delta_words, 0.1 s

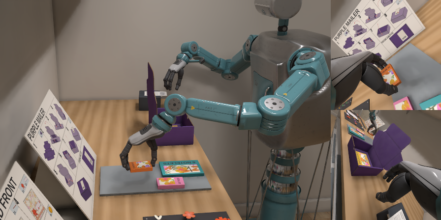R 47 484 1764, -14 98 -16, -62 -21 -75, 46, tips 15 16 124, 21 77 126, 4 77 125. L -69 547 1079, -2 100 -1, 97 2 24, 64, tips 15 -7 124, 21 -86 126, 4 -86 126. Base. Camera 627, 1 32 95, 100 -2 0

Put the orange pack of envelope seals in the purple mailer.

R right 0t500500500i500501500m501499500 L right 28 up 12 away 41 tipaway 0 close 15t501484500i500511500m500507499 B500500500
